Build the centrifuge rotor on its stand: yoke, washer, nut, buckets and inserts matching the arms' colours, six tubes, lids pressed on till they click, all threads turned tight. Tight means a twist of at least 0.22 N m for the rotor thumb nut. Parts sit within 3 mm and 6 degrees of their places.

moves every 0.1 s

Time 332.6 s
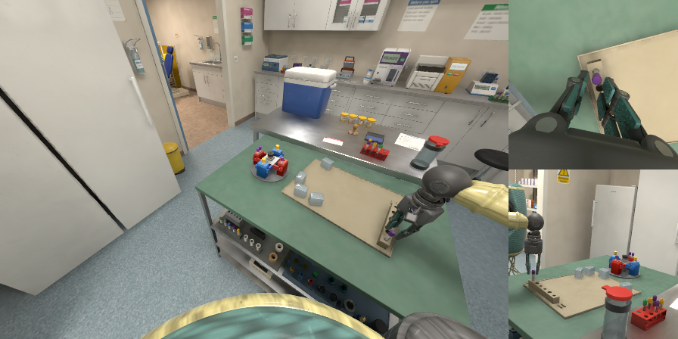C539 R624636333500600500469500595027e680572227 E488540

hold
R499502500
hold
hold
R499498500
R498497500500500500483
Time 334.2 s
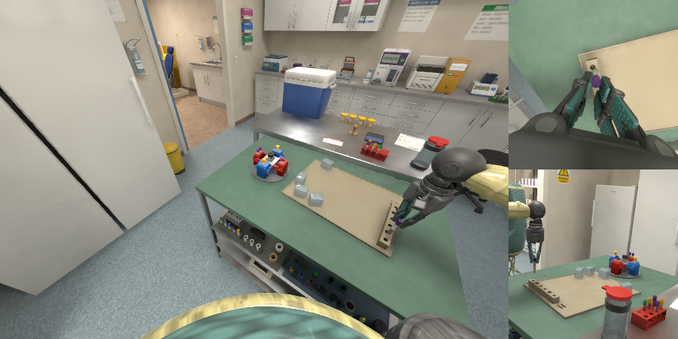C539 R622620334500600500468500595015e681573229 E488540

R488457515500498500500
R485461519500498500500
R481472523500498500500
R477484528500497500500
R473494533500496500500
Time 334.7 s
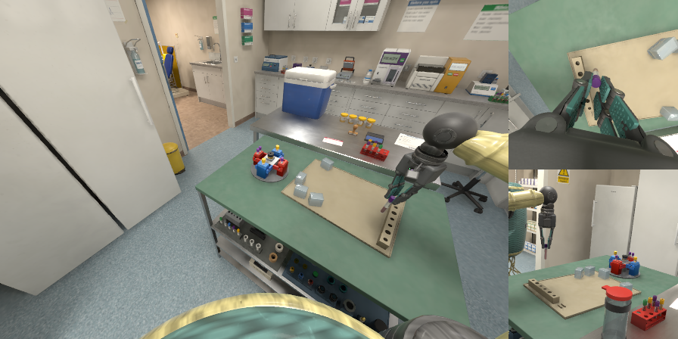C539 R613605346500600500464500593015e682575249 E488540

R471499537500496500500
R468500540500496500500
R465500543500496500500
R464500545501495500500
R464500545501495500500
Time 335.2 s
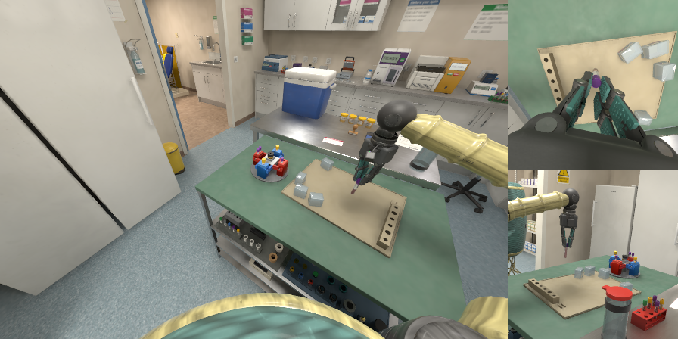C539 R595605368500600499456501590015e677576281 E488540

R464500544501495500500e481504559
R464500544501495500500e478506557
R464500544501495500500e475506555
R464500544501495500500
R464500544501495500500
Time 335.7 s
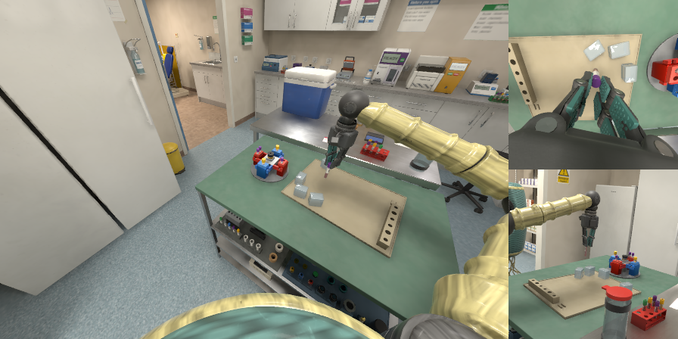C539 R576605392500600499448501586015e664578312 E488540

R464499544501495500500
R465500544501495500500e467502546
R465500545501495500500
R465500544501496500500
R466499542501496500500
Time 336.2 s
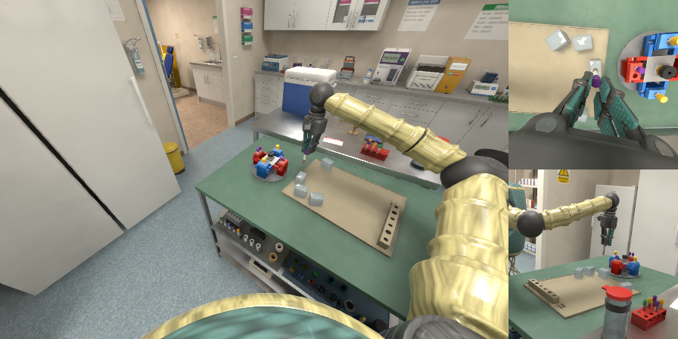C539 R557604416500600499441501581015e645578337 E488540

R469500539501496500500
R472500535501496500500
R476499531502496500500e476477519
R480499526502497500500
R484497521501498500500
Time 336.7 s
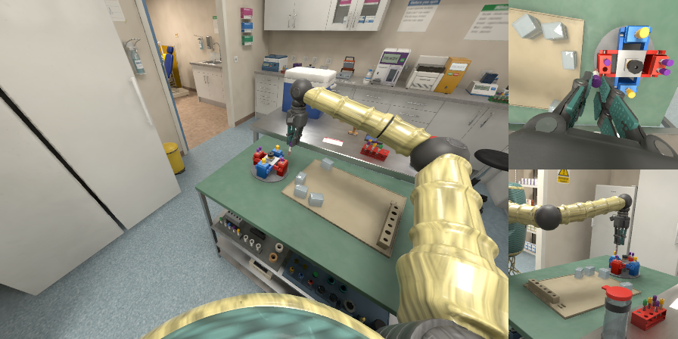C539 R544605433500600499436501577015e629571351 E488540

R487502517501498500500
R491505514
R494507508500499501500
R496509503
R498510501
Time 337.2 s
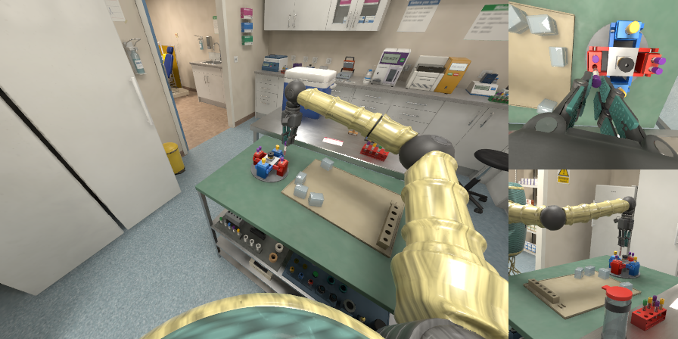C539 R540608438500600499434500575015e623572355 E488540

R500510500
R500508500
hold
R499501499
hold
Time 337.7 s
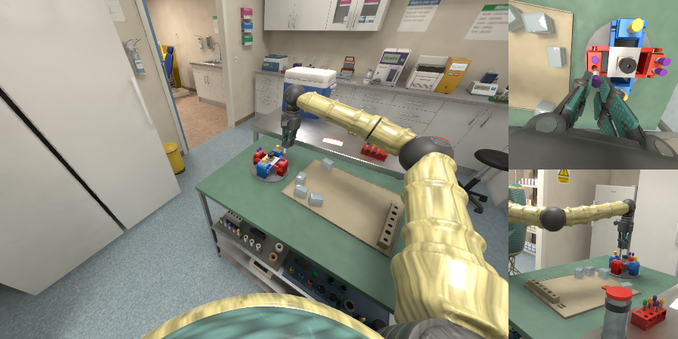C539 R540611438500600500434500576015e623573354 E488540

hold
R500500500
hold
hold
hold
R499506499500500499500
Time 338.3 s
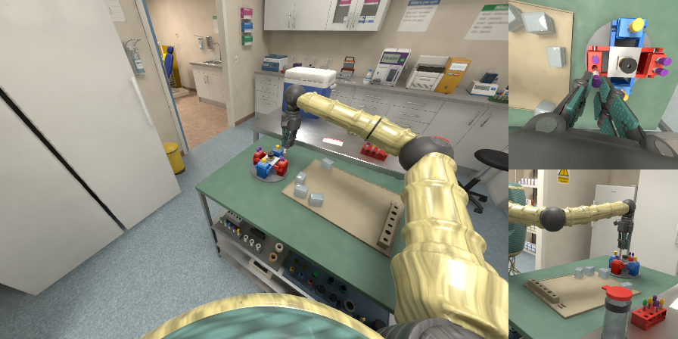C539 R540612438500600500435500576015e623573354 E488540

R499512498500500498500
R499514498
R500513499
R500516499
R499519500e501512500
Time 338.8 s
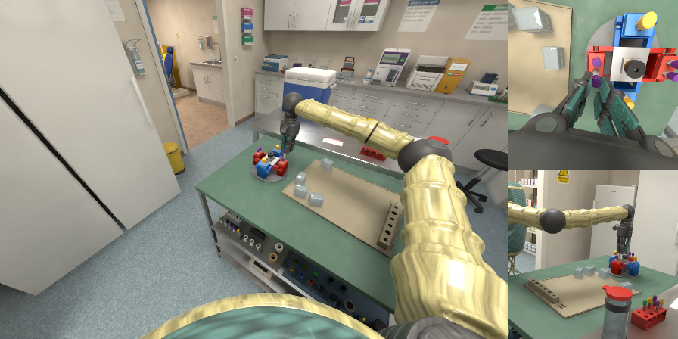C539 R540620438501600500435501576015e624575354 E488540

R499520500
R500519500
R500514499
R499510499
R499506499
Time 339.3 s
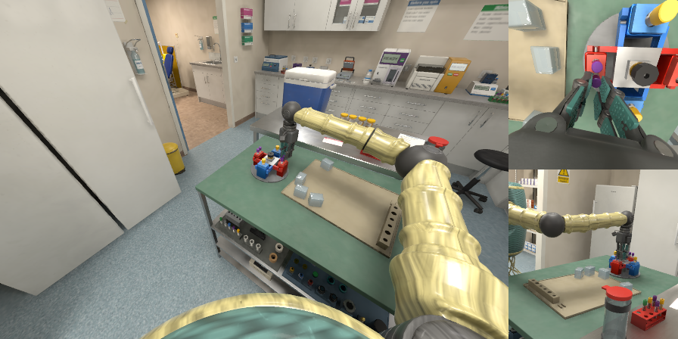C539 R540629438501600500435501576015e624580354 E488540

hold
hold
hold
R500500500500500499510
R500500500500500499509
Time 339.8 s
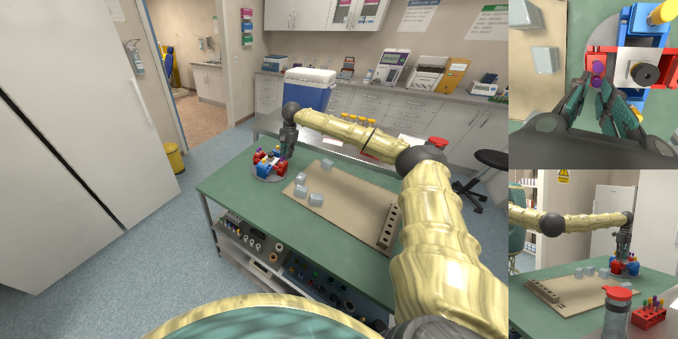C539 R540629438502600500435501576025e624580354 E488540

hold
hold
R499497499
R499491499
R499485500
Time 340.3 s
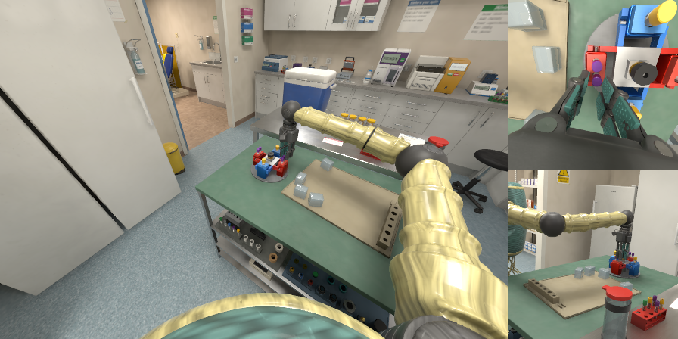C539 R540627438502600500435501576024e624580354 E488540

R500482500
R500485498500501500500
R502492495500502500500
R504498491500503500500
R506500488500505500500
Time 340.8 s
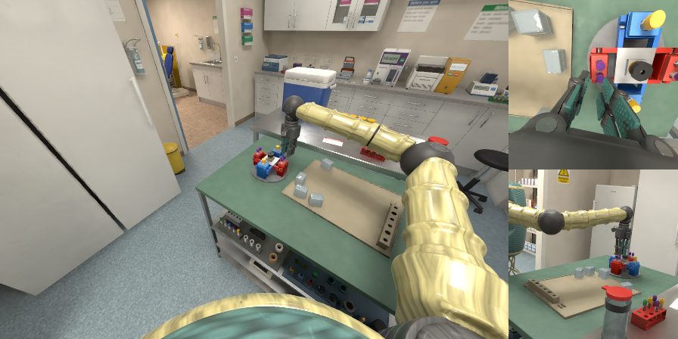C539 R541622435502600500437501578024e626577353 E488540

R507500483500507500509e514505490
R509499479500509500500
R512499475500510500518
R514498471500512501500
R515499466500514501509
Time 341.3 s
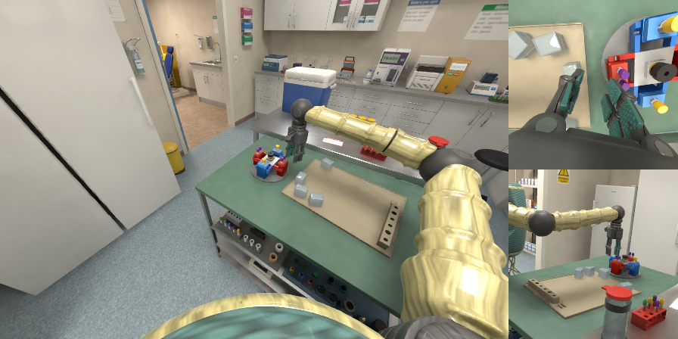C539 R548621422501600500453500589046e636578345 E488540

R517499462500516500500
R519500460499517500500
R520502458499518500500e529503470
R520504457500518500500e529505468
R520507459500517500500e527504467
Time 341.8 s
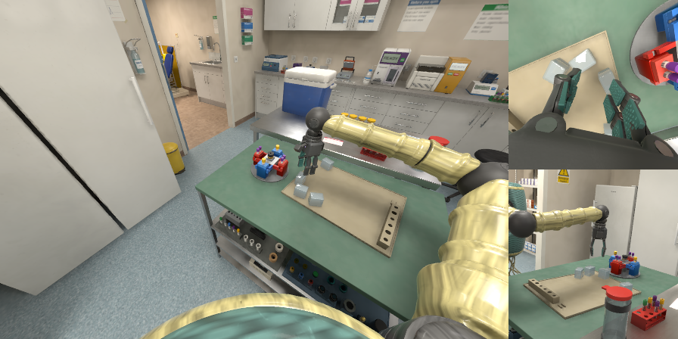C539 R558623400501600501484499599052e651578330 E488540

R518509463499516501500
R515510467499514501500
R513510471499512500500
R512510475500511500500
R510511479500509500500
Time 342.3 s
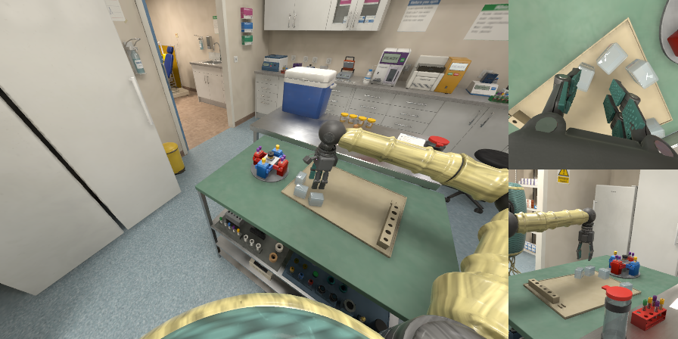C539 R566628385500600501508499600052e662578315 E488540

R508511483499507500500
R505509488499505500500
R503507492500503500500
R502504495500502500500
hold
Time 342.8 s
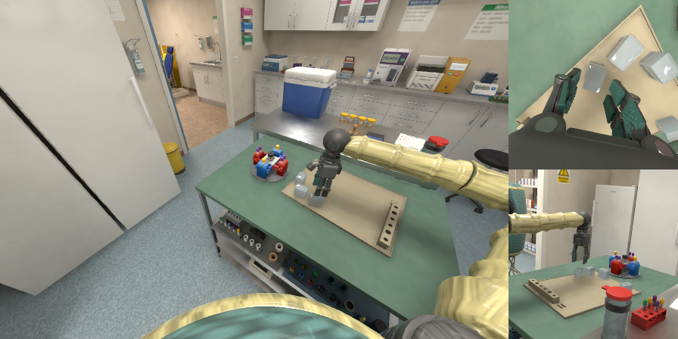C539 R569632380500600500515500599052e665579309 E488540

hold
hold
hold
R499507501500499500500
R498517502
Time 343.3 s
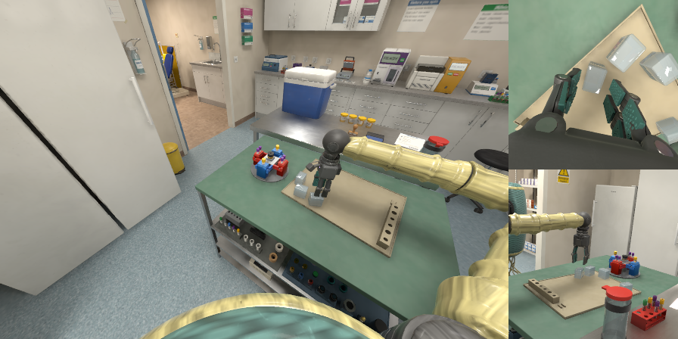C539 R569634380500600500514500599052e665579309 E488540

R499529502
R500535501
R500530499e500511499
R499521499e500507500
R499511499e500502500
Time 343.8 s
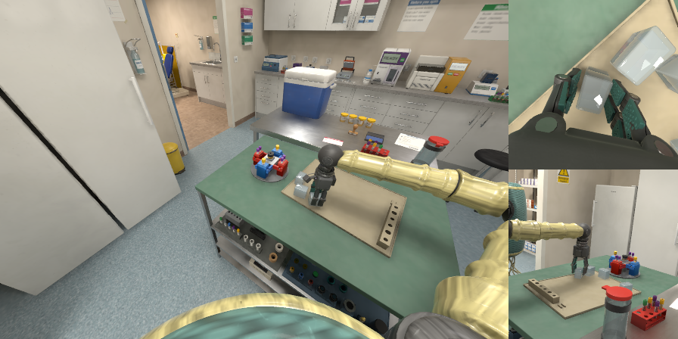C539 R568649380500600500514500599052e665583310 E488540

Re500500500
hold
hold
R500500500500499500472
hold
hold
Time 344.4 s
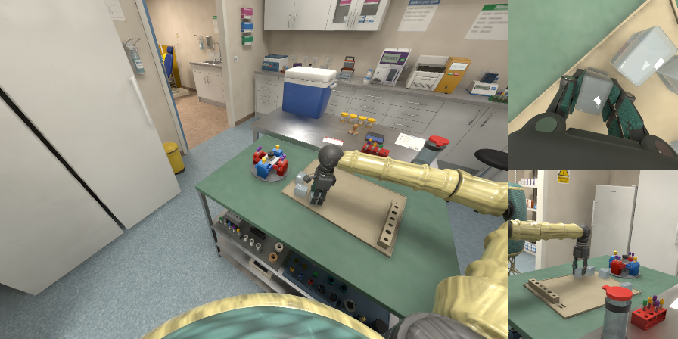C539 R568649380500600500513500599040e665583310 E488540

hold
R499498500
R499492500
R499485500
R499474501500501500500
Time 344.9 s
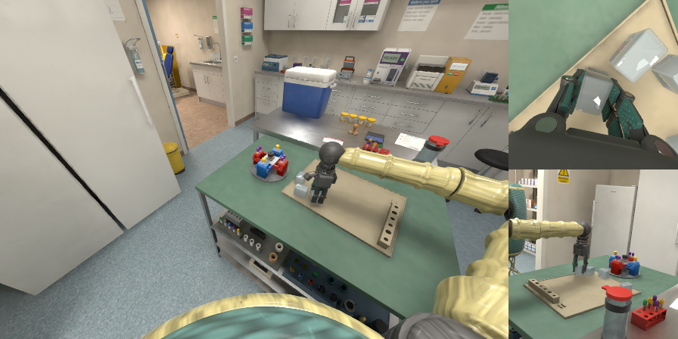C539 R568645381500600500514500599039e665582310 E488540

R498464503
R496458507500501499500
R493456511500502499500
R491456517500503500500e490494519
R489457521500503500500e486495522
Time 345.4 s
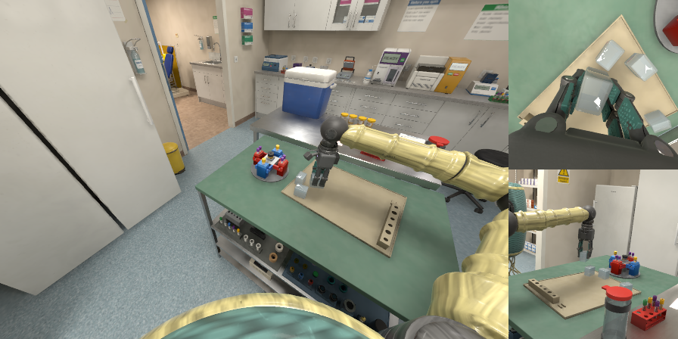C539 R566622387500600500517500598039e662578315 E488540

R487466526500504500500
R484475531500505500500
R481486536500506500500
R480494540500507499500
R478499544501507499500e470501535
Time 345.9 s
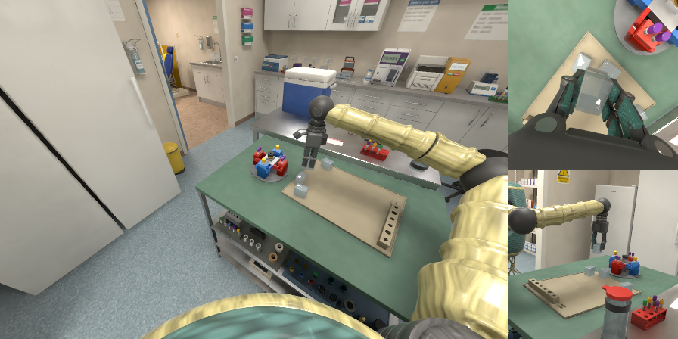C539 R557613405500600499528501596039e651574330 E488540

R477500547501507500500e469502534
R476501549501508500500e466499534
R475501549501508500500e464497533
R475502549502508499500e461500533
R476501549502508499500e461498530
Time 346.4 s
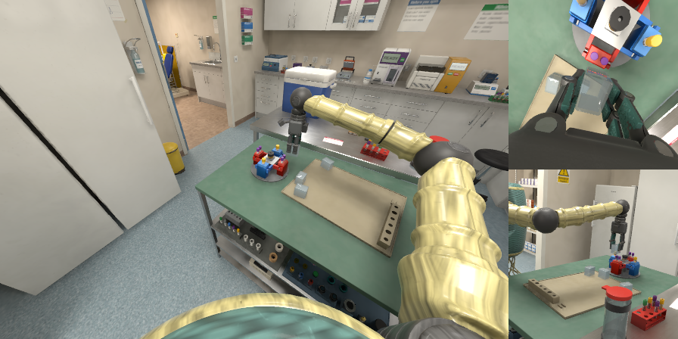C539 R544612432500600499541501591039e631574349 E488540

R478501546501508500500e461498528
R479500542501507500500e464499524
R482500537502506500500
R484501532502505500500
R486502527501504500500
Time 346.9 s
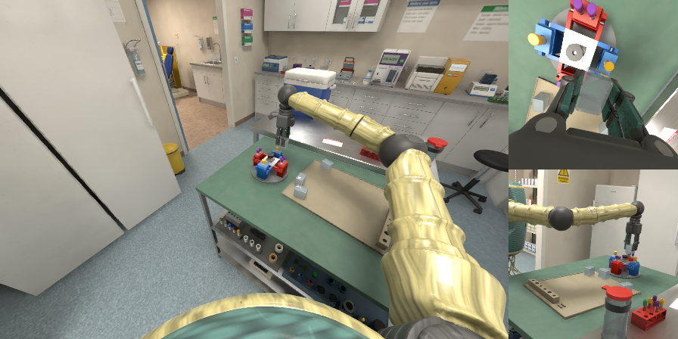C539 R534614452500600499552501586039e612575361 E488540

R489500524501504499500
R492502518501503499500
R493503513501502500500
R496504508
R498504504
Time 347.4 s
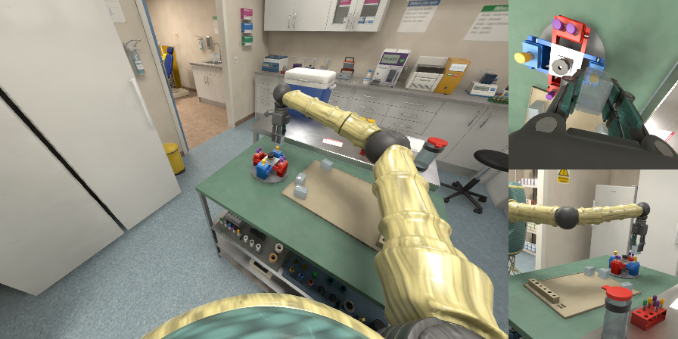C539 R530616460500600499555500583039e602574366 E488540

R499504501
R499502500
R499501500
R500501500
hold
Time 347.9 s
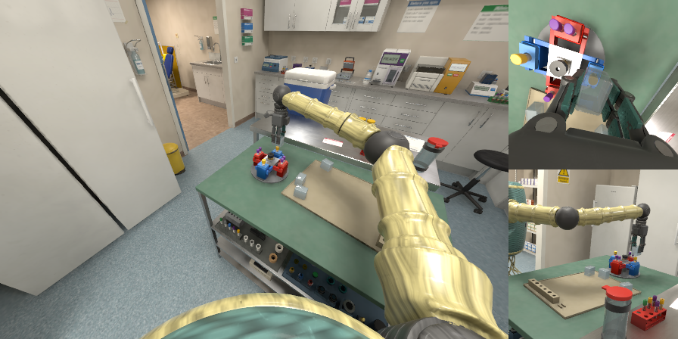C539 R530617460500600500555500583039e602574366 E488540

hold
hold
R499508499
R499516499500501499500
R498518499501501495500
R496514499502500491500
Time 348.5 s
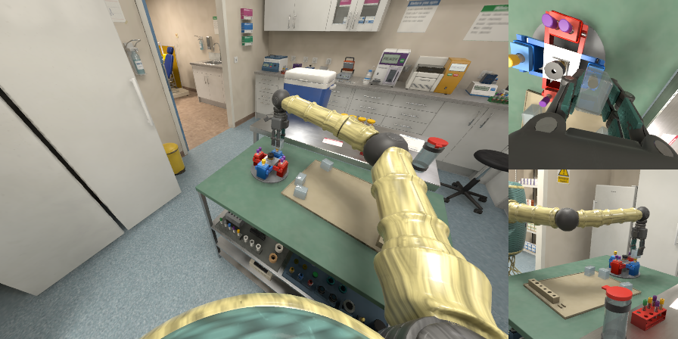C539 R530623460503600500556498583039e602576366 E488540

R494512498503500489500
R493510497503500489500
R495508498502500493500
R498505500
R500503500
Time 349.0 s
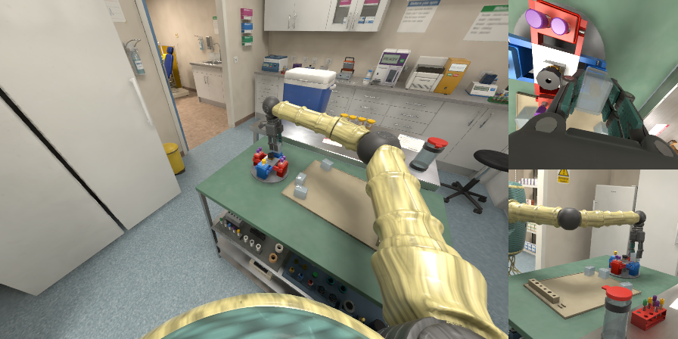C539 R528628460517598504555487582039e598576368 E488540

R500502499
R501501501
R502500503
R503500503497500502500
R503501502495500504500
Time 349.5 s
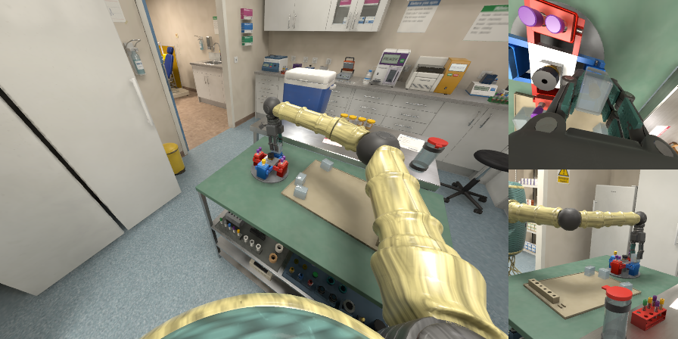C539 R529629461516599502555489583039e597576368 E488540

R503501502493500505500
R502501502493500505500
R500501500
R499501497
R501500496502500502500
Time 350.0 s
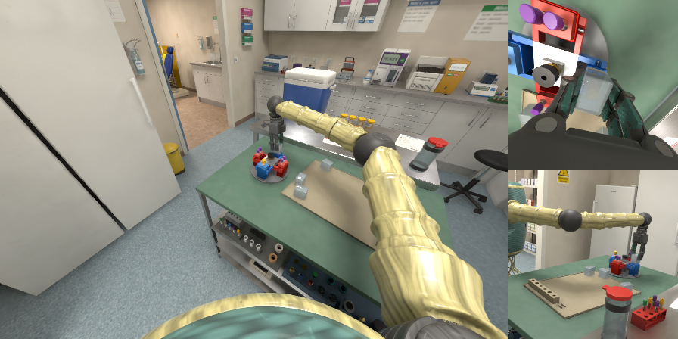C539 R529630461509599494555500583039e596578368 E488540

R502500497503500505500
R503502498504500506500
R502502499504500506500
R500502499
R498502500
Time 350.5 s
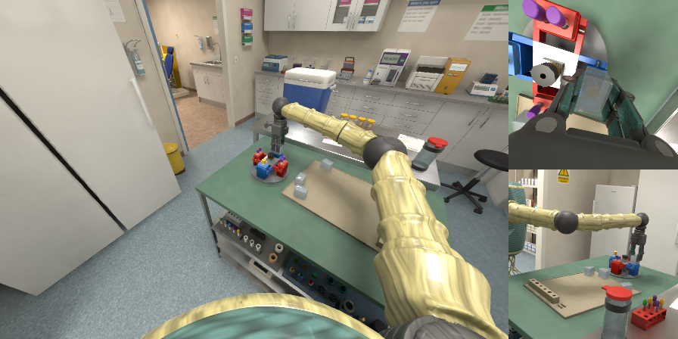C539 R530631460501600499555500583039e603580366 E488540

hold
hold
hold
hold
R499504500
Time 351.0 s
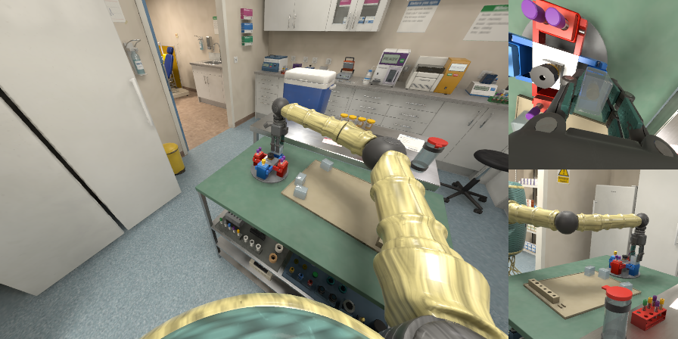C539 R530631461501600499555500583039e603580366 E488540

R499508499
R500510499e501509499
R500513499
R500515500
R500516500
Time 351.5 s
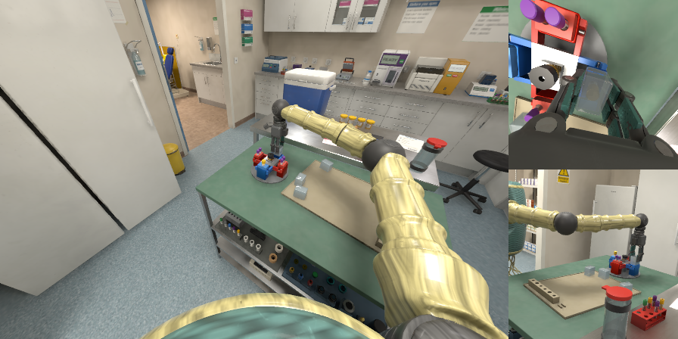C539 R530632461500600501555499583039e603582366 E488540

hold
R500517500
hold
hold
hold
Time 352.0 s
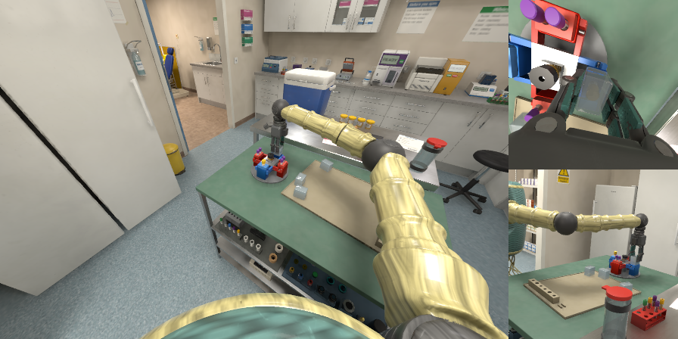C539 R530632461500600501555499583039e603582366 E488540

R500511500
R500505500
R500499500
R500493500
R499492499
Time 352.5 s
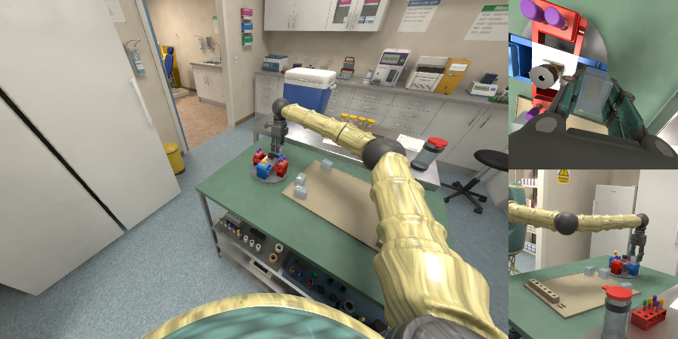C539 R530631460500600499555501583039e603581365 E488540

hold
hold
R500499500
hold
hold
